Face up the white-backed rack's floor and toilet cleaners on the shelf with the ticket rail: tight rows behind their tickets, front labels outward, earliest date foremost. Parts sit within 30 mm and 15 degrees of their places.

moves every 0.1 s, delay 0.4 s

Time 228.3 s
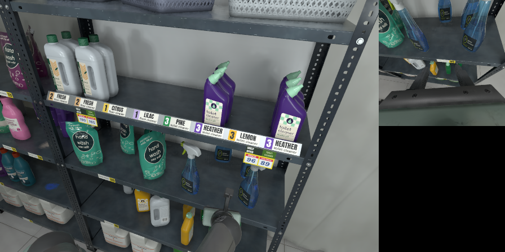C534 R533680383505563577599505489062e484607268

B500514500
B500527500
B500540500
B500550499
B500556499
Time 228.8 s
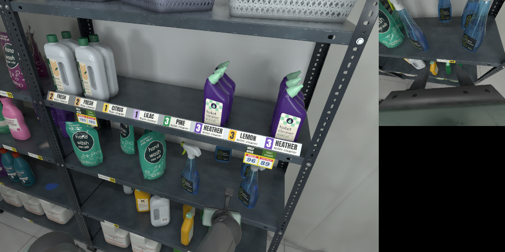C534 R533680383505563577599505489062e483607269

B500559500
B500559500
B500555499
B500548499
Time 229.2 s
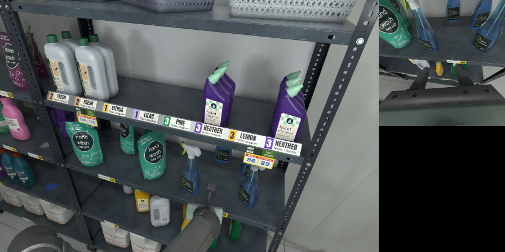C534 R518680388505563577599505489062e468607274

B500538500
B500526500
B500513500
hold
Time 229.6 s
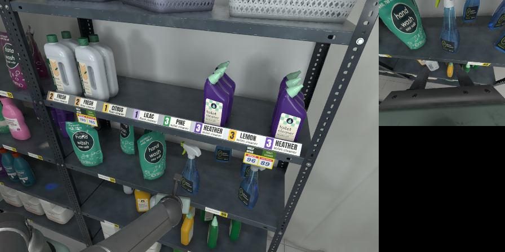C534 R493680397506563577599505488062e443607283

hold
hold
hold
hold
